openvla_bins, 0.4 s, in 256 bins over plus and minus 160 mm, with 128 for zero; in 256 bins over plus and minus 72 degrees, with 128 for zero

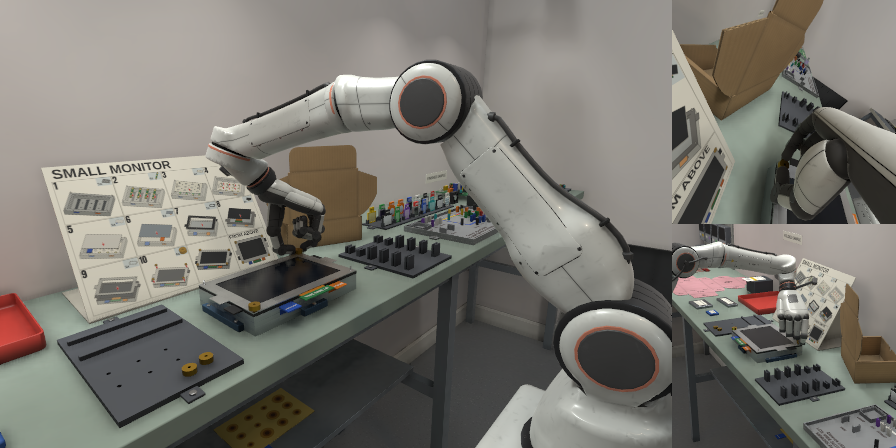R -86 69 928, 5 96 29, 84 -20 50, 4, tips 24 49 154, 26 83 157, 9 64 89, -14 61 80, -31 59 72. Base. Camera 339, -2 -97 -25

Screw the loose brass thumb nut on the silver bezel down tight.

128 128 127 128 169 138 2 127 125 129 128 132 129 128 128 128 128 128 128 128 128 128 128 128 128
